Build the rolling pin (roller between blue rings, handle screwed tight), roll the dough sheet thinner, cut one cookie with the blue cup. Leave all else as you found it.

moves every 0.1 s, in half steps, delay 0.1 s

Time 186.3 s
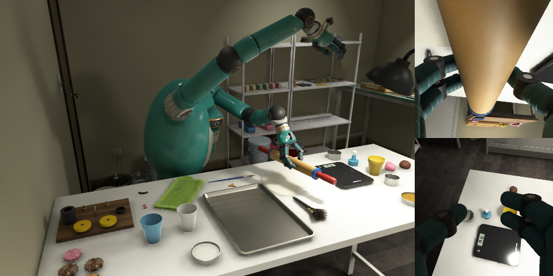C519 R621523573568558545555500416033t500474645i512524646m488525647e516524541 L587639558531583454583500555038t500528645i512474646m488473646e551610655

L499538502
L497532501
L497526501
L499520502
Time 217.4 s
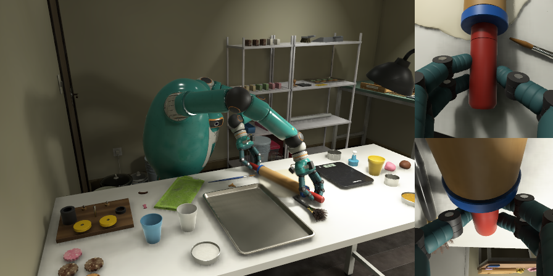C519 R596652518529586458583499555019t500482644i512518646m488519645e522558525 L546653592532581451416500445019t500518644i512482646m488483646e566600684

hold
R496500495 L497498501
R499484493501500503500 L499480497504498502500
R521478490502494501500 L505474482502494501500
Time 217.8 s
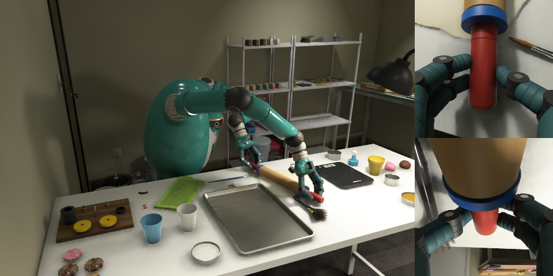C519 R595651518527587458583500555019t500482644i512518646m488519646e522557525 L546651592532582452417500445019t500518644i512482646m488483647e567598683

R541478490500488500500 L506480470500488500500
R549492491499484502500 L507494463499486502500
R552502491500484500500 L511500461499484502500
R553504489500484500500 L512502459500484500500
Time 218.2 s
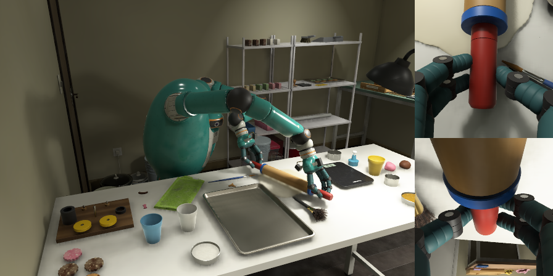C519 R607648515533587462576500565019t500482644i512518646m488519646e524560527 L549648583537582456424500435019t500518644i512482646m488483647e565598675

R550502490500484500500 L510502458502484501500
R551502492500484500500t500524489i500479491m500480492 L510504458502484501500
R548506493500484500500e524530523 L511506461500484500500
R534516495500490500500 L507514472499488502500
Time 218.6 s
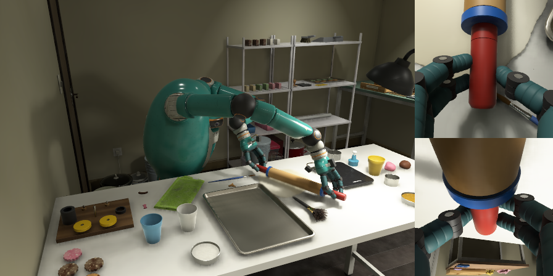C519 R618649514537587466568500574019t500482644i512518646m488519645e529566531 L552648574543582461432500426019t500518644i512482646m488483647e561598664

R520522497500494500500 L504522484
R506520496 L497526492
R498512495 L493522496500500500500
R494508495 L490518497
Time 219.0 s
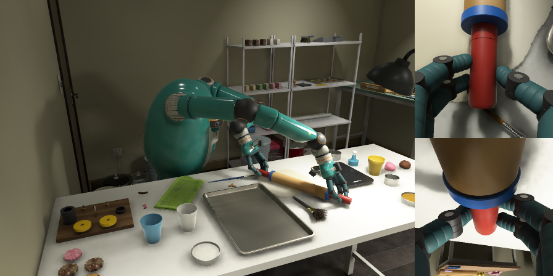C519 R619651513537587467566500575019t500482644i512518646m488519645e530569532 L553652572543581461434500425019t500518644i512482646m488483647e559600662

R491510491 L488522496
R484512483 L482522486
R477510475 L473522477
R472510468 L467522472
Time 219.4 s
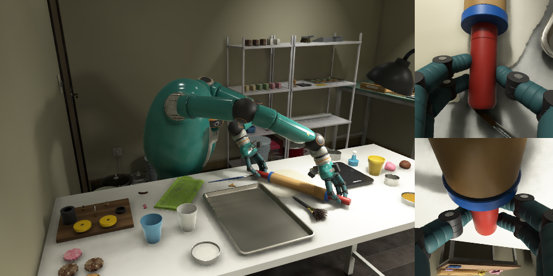C519 R616652510538586466566500575019t500482644i512518646m488519645e528569529 L550653569544581461434500425019t500518644i512481646m488483646e557600658

R476512472 L472522475
R496512494 L494524499
R517512520 L516524526
R530512533 L528526537
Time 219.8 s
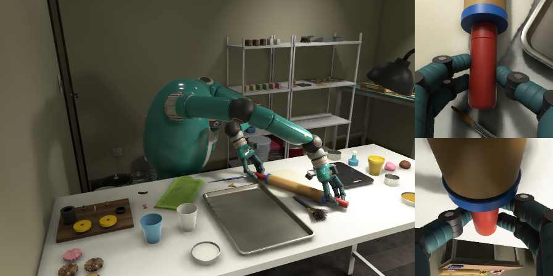C519 R615652509538586466566500575019t500482644i512517646m488519645e527569528 L548653568544581460433499425019t500518644i512482646m488483646e556601657

R529512531 L527526536
R504512505 L504524511
R482512478e488492485 L481524484
R470512462e480488477 L469524468
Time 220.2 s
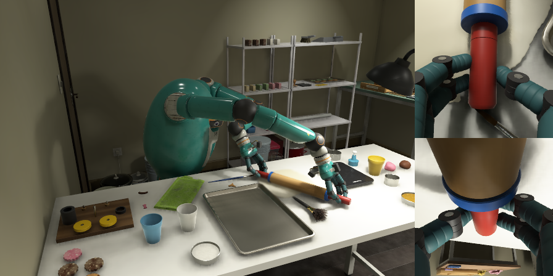C519 R617652511538586466566500575019t500482644i512517646m488519645e528569530 L550653570544581460434499425019t500518644i512481646m488483646e557601659

R471512465 L470524471
R495512493 L492524498
R518512518 L517524524
R528512532 L528524537
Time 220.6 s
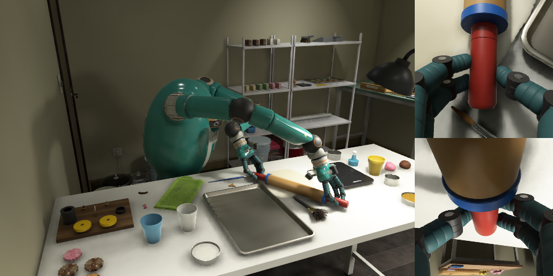C519 R615652509537586466566500575019t500482644i512517646m488519645e527569529 L548653567544581460433499425019t500518644i512481646m488483646e556601657

R528512530 L527524536
R504512505 L504524511
R480512477 L481524484
R470512462 L468524470
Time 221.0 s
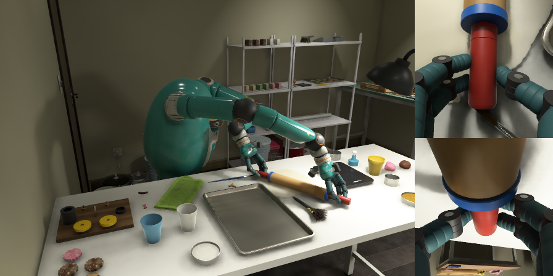C519 R616652510538586466566500575019t500482644i512517646m488519645e528569530 L549653569544581461434500425019t500518644i512481646m488483646e557600659

R473512466 L470524471
R495512493 L492524498
R519512521 L516524526
R530512533e527512531 L527524536
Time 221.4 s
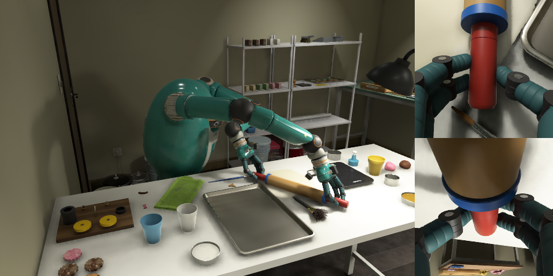C519 R615652509538586466566500575019t500482644i512517646m488519645e527569528 L548653568544581460433499425019t500518644i512481646m488483646e557600657

R528512530e525510531 L527524536
R504512505 L504524511
R480512477 L480524483
R470512462 L468524470
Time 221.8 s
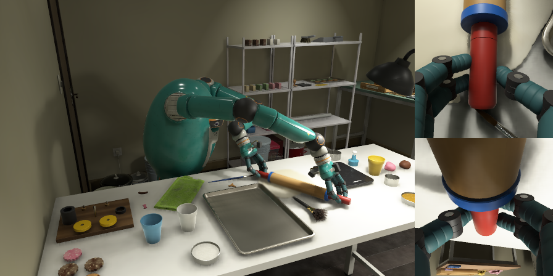C519 R617652511538586466566500575019t500482644i512517646m488519645e529569530 L550653570544581461434500425019t500518644i512481646m488483646e557600659

R470512462 L468524470
R480512477 L478524482
hold
hold
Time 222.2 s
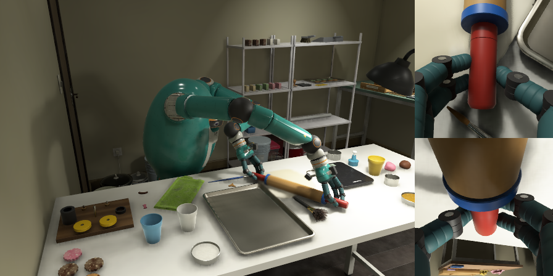C519 R613652507538586467566500575019t500482644i512517646m488519645e525568526 L546653565544581461434500425019t500518644i512481646m488483646e555600654

hold
R496496494 L494498499
R497482496 L497474505
R496472507500510500500 L510468530501510503500
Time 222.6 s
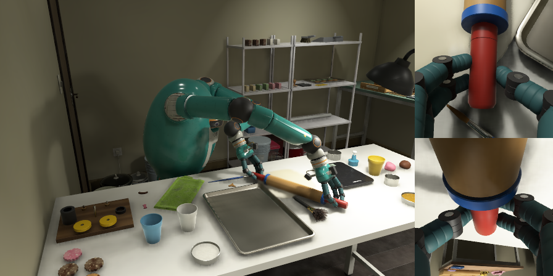C519 R612651506537587467566501575019t500482644i512518646m488519645e525567525 L546651565543582462434500425019t500518644i512482646m488483647e556599654

R491470522499518497500 L523476561502518501500
R485486533500522500500 L533490584501524503500
R483498534499526502500 L541500591499526502500
R482502536500528500500e517486524 L545504588500528500500
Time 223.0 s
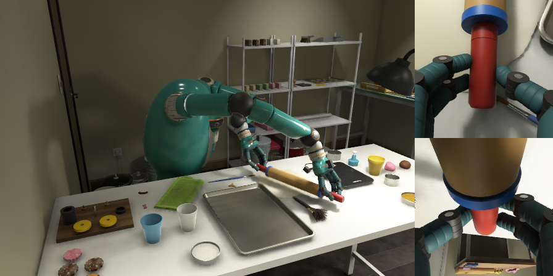C519 R609647512531586461577501563019t500482644i512518646m488519645e526562528 L553647581536581455422500437019t500518644i512482646m488483647e565596674

R479502537500528500500e516484526 L545504588502528501500
R477502540500528500500 L546502586502526501500
R476504542500528500500 L549504585502526501500
R476502544500528500500 L550504582502528501500
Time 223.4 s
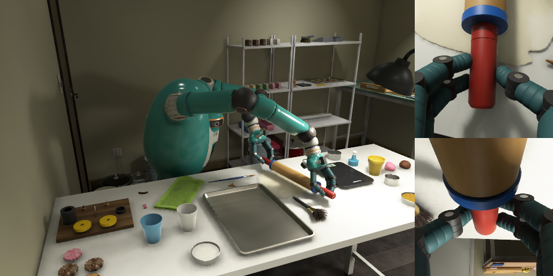C519 R604647521522586455590500544019t500482644i512518646m488519645e529559533 L565647602525582448410500456019t500518644i512482646m488483647e569590701

R474500543499528502500 L550502579502528501500
R474502543501526503500 L548502574502526501500
R476506539502524501500 L544506563502522501500
R485516526500516500500 L530518542500514500500
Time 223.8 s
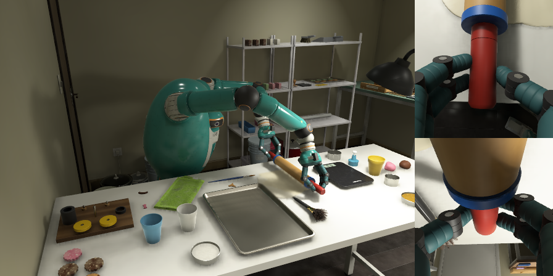C519 R599648529514587452596500528019t500482644i512518646m488519645e531558537 L574647615516582445404500472019t500518644i512482646m488483647e566583720

R494526512 L514528521500506500500
R500528504 L507528508502502501500
R504520500 L508520502
R510514503 L512514504
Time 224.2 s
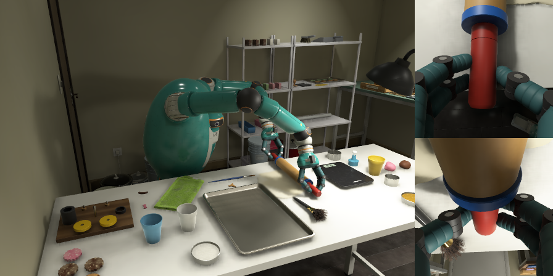C519 R599652531513586451597500526019t500482644i512518646m488519645e533561539 L576652618514581444403500475019t500518644i512482646m488483647e565585722

R518516505 L519514507
R536518509 L539512511
R551518515e527536543 L555512515
R553518516e528540546 L557512516
